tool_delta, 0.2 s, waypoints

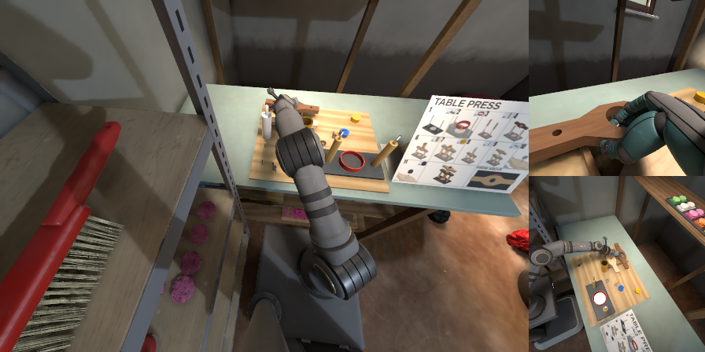R 99 538 689, -28 79 55, 86 -5 50, 18, tips 13 23 104, 17 54 105, 3 53 105. Base. Camera 1393, 0 86 51, 100 0 0

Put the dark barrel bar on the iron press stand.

R504505440500500500485t501517495i500489497m500494497 B500500500
